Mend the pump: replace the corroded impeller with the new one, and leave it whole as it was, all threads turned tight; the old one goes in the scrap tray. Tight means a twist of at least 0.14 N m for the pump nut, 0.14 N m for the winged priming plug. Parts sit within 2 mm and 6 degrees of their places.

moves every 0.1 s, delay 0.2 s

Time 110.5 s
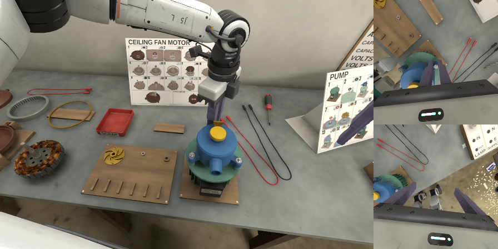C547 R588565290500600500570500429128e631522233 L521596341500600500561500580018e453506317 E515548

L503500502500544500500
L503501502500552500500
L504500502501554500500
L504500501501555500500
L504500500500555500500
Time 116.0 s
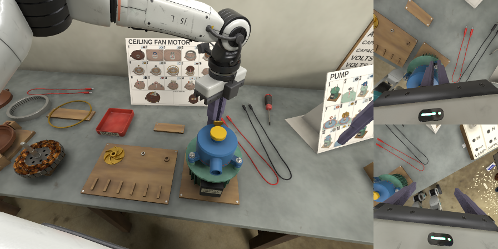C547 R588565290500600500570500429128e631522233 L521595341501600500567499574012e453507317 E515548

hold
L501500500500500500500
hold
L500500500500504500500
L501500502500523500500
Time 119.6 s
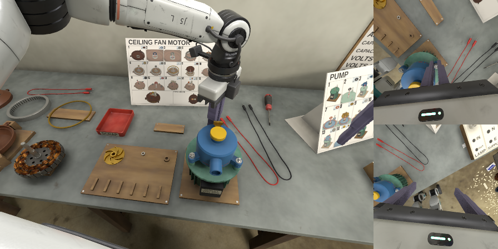C547 R588565290500600500570500429128e631522233 L521596341500600500560500580012e453507317 E515548

L500500500500504500500
L501500501500523500500
L502500502500544500500
L503500502500553500500
L504500502500554500500
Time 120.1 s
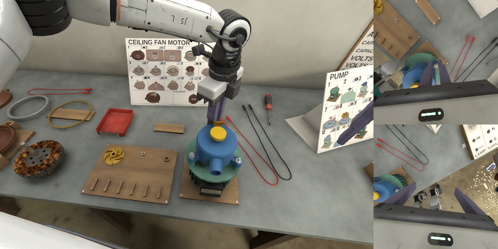C547 R588565290500600500570500429128e631522233 L522596341500600500584500554018e453509318 E515548

L504500501500554500500e503506501
L504500500501554500500
L504500499501554500500
L504500498500555500500
L503500497500555500500
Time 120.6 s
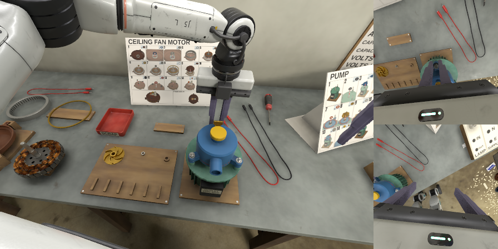C547 R588565290500600500570500429128e631522233 L524595341500600500589500455018e453513319 E515548

L502501497500550500482
L501500498500531500500
hold
hold
hold
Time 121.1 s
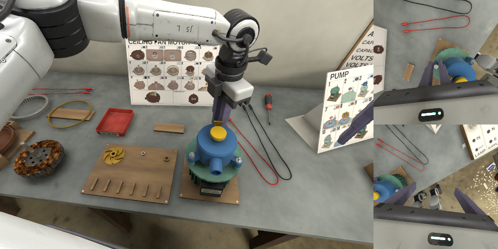C547 R588565290500600500570500429128e631522233 L525595340500600500539500408018e453516320 E515548

L500500501500500500500
L500500501500496500500
L499500502500477500500
L498500503500456500500
L497500503500447500500e501491498
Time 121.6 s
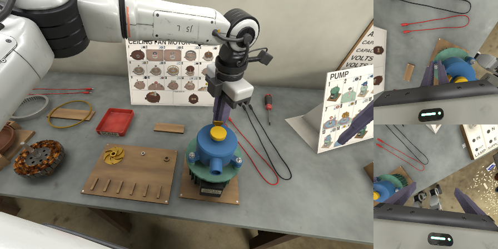C547 R588565290500600500570500429128e631522233 L525595340500600500553500415012e453516320 E515548

L497500503500446500500
L496500502500446500500
L496500501500446500500
L496500500500446500500
L496500499500446500500
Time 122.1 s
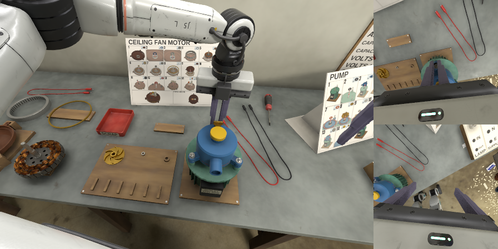C547 R588565290500600500570500429128e631522233 L523596341500600500600500502012e453512319 E515548

L497500498500446500500e502487495
L497500498500449500510
L499500499500469500506
L500500500500490500500
hold
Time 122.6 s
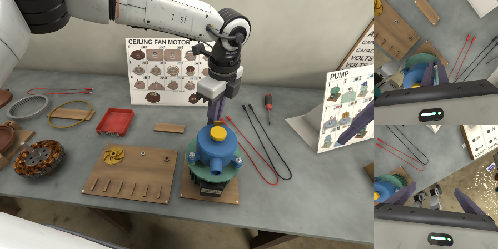C547 R588565290500600500570500429128e631522233 L521595341500600500562500579012e453506317 E515548

L500501500500504500500
L501500501500523500500
L503500502500544501500
L503500502500553501500
L504500501500554500500
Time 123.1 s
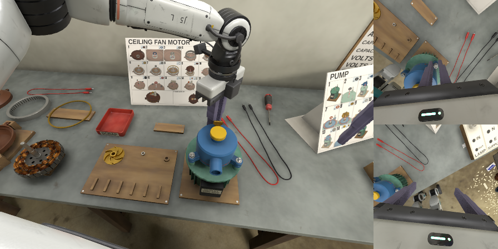C547 R588565290500600500570500429128e631522233 L522595341500600500589500545018e453509318 E515548

L504500501500554500500
L504500500500555500500
L504501499500555500500
L504500498500554500500
L503500497500554500500e501504501
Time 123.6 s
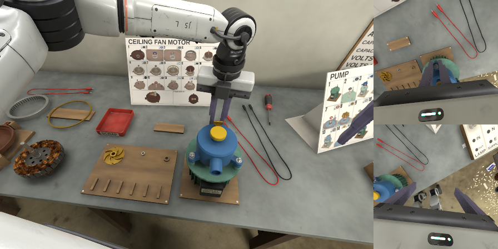C547 R588565290500600500570500429128e631522233 L524595341500600500589500454018e453514319 E515548

L502500497500550500482
L502500498500531500500
L501500499500511499500
hold
hold
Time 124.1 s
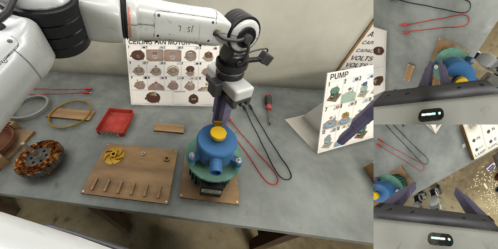C547 R588565290500600500570500429128e631522233 L525595340500600500538500408012e453516320 E515548

hold
L499500501500496500500
L499500502500476500500
L498500503500456500500
L497500503500448500500
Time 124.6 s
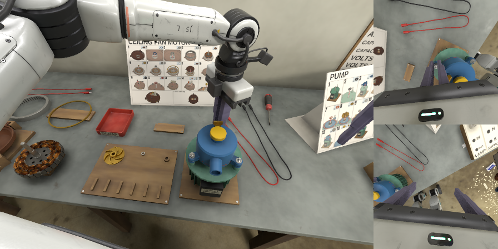C547 R588565290500600500570500429128e631522233 L525595341500600500561500420012e453516320 E515548

L496500502500446500500
L496500501500445500500e500489497
L496500500500446500500
L496500499500446500500
L496500499499446500500
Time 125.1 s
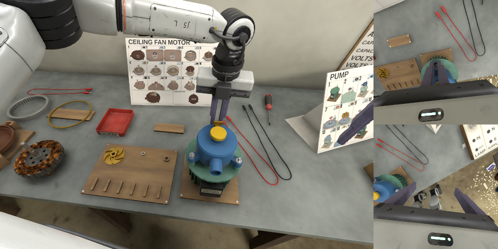C547 R588565290500600500570500429128e631522233 L523595342500600501600500502012e453512319 E515548

L497500498499446500500
L498500497500449500510
L499500498500469500506
L500500499500490500500
hold
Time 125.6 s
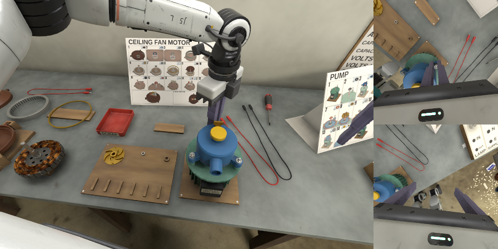C547 R588565290500600500570500429128e631522233 L521595341501600500561499580022e452507317 E515548

hold
hold
L500500501500503500500
L501500502500519500500
L502500502500537500500
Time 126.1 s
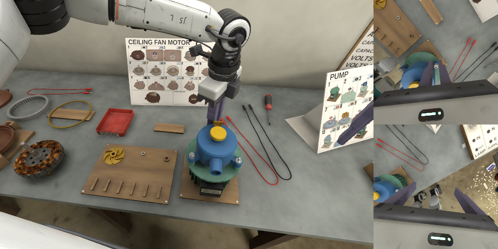C547 R588565290500600500570500429128e631522233 L521595341500600501562499579018e452507317 E515548

L503501502500544500500
L503500502500545501500e503506501
L503500501500545501500
L504500500500542500482
L502500500500526499500
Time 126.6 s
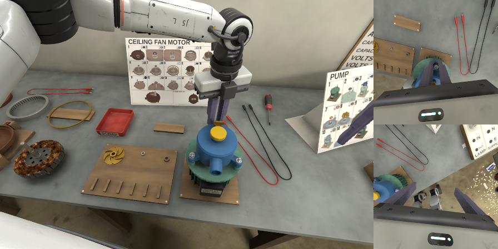C547 R588565290500600500570500429128e631522233 L523595341500600500599500511018e453511318 E515548

hold
L500500500500501500500
hold
hold
L500500500500496500500
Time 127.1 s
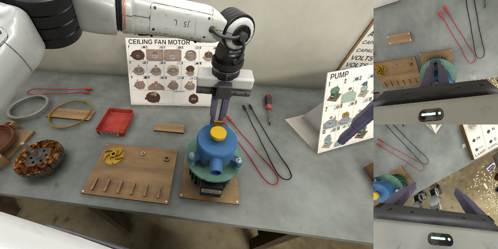C547 R588565290500600500570500429128e631522233 L523595341500600500599500487012e453513319 E515548

L499500500500480500500
L497500500500464500500
L497500499500457500500
L497500499500455500500
L498500498500455500500
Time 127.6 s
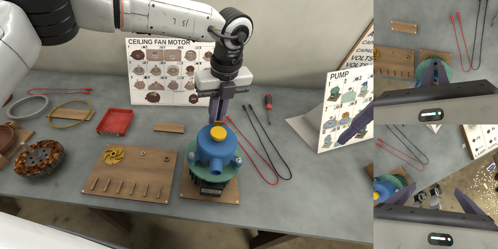C547 R588565290500600500570500429128e631522233 L522595341500600500594500533012e452510318 E515548

L498500498500458500500e503489496
L499500499500474500500
L500500500500491500500
hold
hold
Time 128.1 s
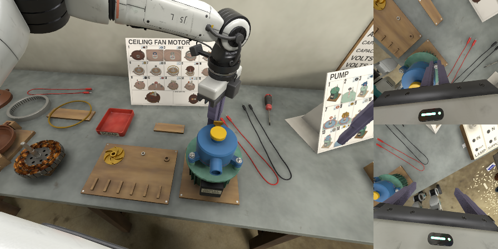C547 R588565290500600500570500429128e631522233 L521595341500600500560500580012e453507317 E515548

L501500500500500500510
L501500500500500500506
hold
hold
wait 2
L500500501500513500500
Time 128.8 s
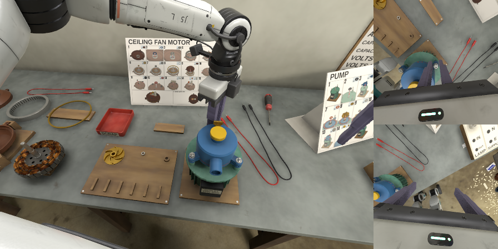C547 R588565290500600500570500429128e631522233 L521595341500600500560500580018e453507317 E515548

L501500502500535500500
L503500502500549500500
L504501502500554500500
L504500502500554500500
L504500500500554500500
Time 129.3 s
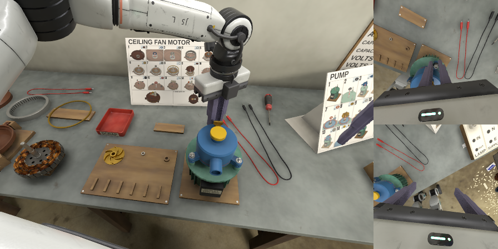C547 R588565290500600500570500429128e631522233 L522595341500600500597500525018e453511318 E515548

L504500499501555500500
L504500498501555500500
L504500498500554500500e502505501
L503500497500554500500e501504501
L502500497500542500482
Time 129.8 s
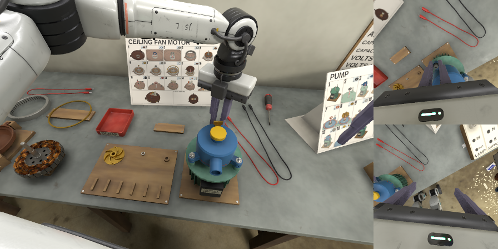C547 R588565290500600500570500429128e631522233 L525595341500600500570500429018e453515320 E515548

L500501499500519500500
L500500500500504500500
hold
hold
hold
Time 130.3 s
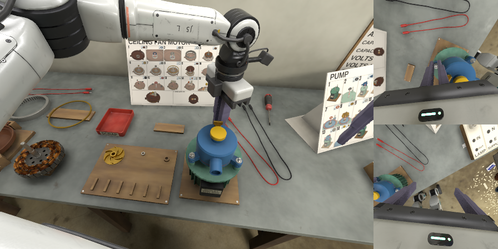C547 R588565290500600500570500429128e631522233 L525595340500600500539500408012e453516320 E515548

L500500501500487500500
L498500503500464500500
L497500503500449500500
L497500503500444500500
L496499502500443500500e499489497
L496499501500443500500
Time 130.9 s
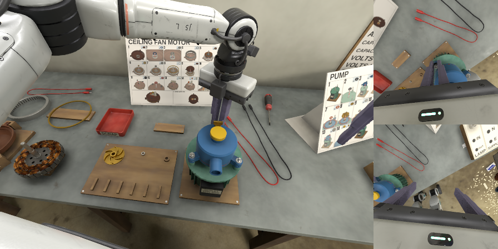C547 R588565290500600500570500429128e631522233 L524595341500600500589500454012e453515320 E515548

L496498500500444500500
L496497499500444500500
L497498499500456500500
L499500500500479500500
hold
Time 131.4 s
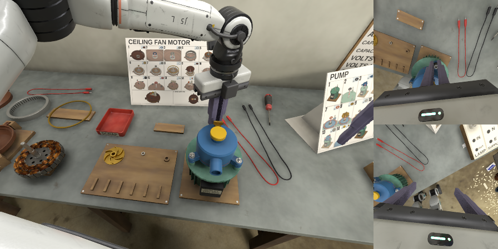C547 R588565290500600500570500429128e631522233 L522594341501600501586499551012e452509318 E515548

L500500500
hold
L500493500
L500481500
L497467499500501500500
L492456498500503501500
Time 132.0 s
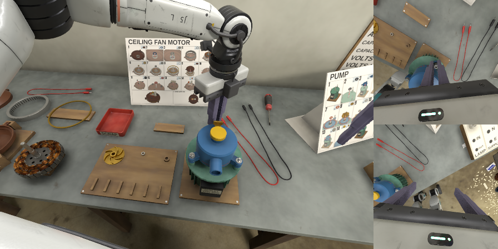C547 R588565290500600500570500429128e631522233 L522591341501600501584499554012e452507317 E515548

L479459496499514501500
L461477492499532501500
L448492489500545500500e445497497
L442498489500548500500e440503495
L441500488499548501500e441509492
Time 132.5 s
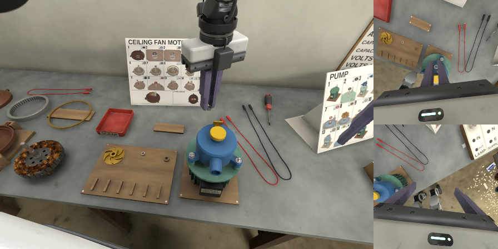C547 R588565290500600500570500429128e631522233 L509575339500600501597500523012e434500315 E515548

L441503488499549501500e444513489
L445507489499549501500e448516486
L450512490500548501500e455519485
L456520491500544501500e461521485
L461529492500536501500
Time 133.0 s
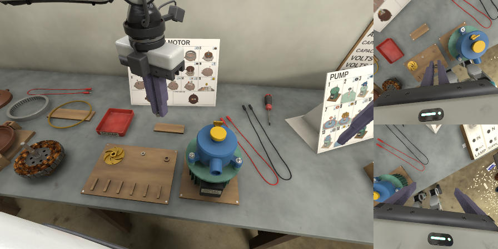C547 R588565290500600500570500429128e631522233 L475577332501600501570500428012e403508308 E515548

L469540493499523501500
L477551495499510501500
L486557498
L494559499e500518504
L499560500
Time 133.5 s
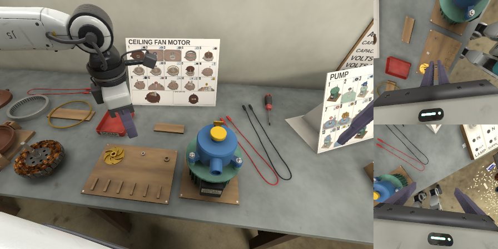C547 R588565290500600500570500429128e631522233 L460598329500600499539500408012e391521303 E515548

L500559500
L500553500
L500542500
L501530500
L501520501
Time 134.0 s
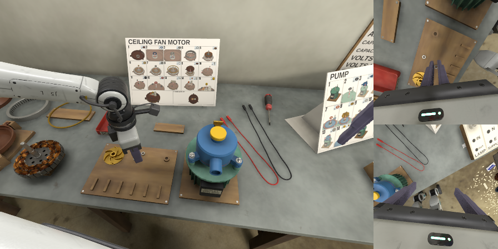C547 R588565290500600500570500429128e631522233 L459629329500600499539499408012e395532308 E515548

L500511500
hold
L499503500500500500511
L499503500500500500500
hold
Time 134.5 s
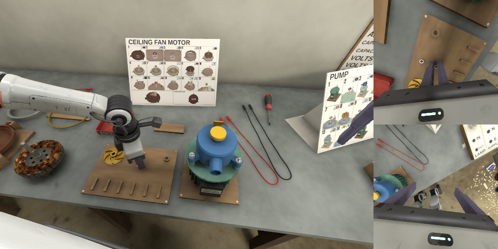C547 R588565290500600500570500429128e631522234 L460636329500600500539500408012e396534309 E515548

hold
hold
L500502500
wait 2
L500489500
L500474500500500500497e493485495
L500457500
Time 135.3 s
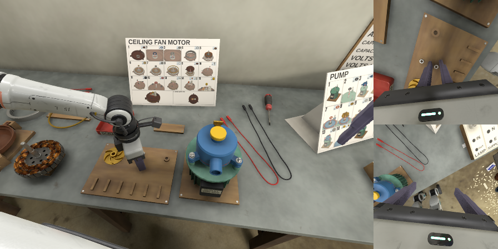C547 R588565290500600500570500429128e631522233 L459636329500600500539500408023e395534309 E515548

L500446500
L500440500
L501438499
L504438498e497476493
L508440497e504474497
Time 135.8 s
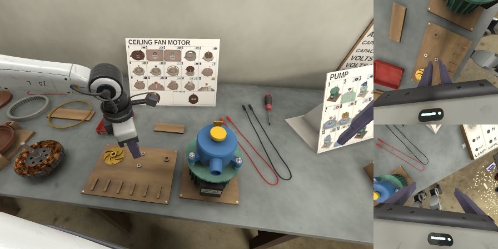C547 R588565290500600500570500429128e631522233 L459609329500600501539500408020e390523303 E515548

L518443494
L529449490
L542463486
L552478483e543476519
L557490481e548478518
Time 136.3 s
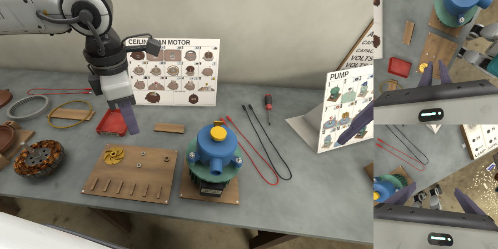C547 R588565290500600500570500429128e631522233 L473577325500600500539500408020e400509306 E515548

L557498481
L551508483
L542518486
L525530492
L509538497
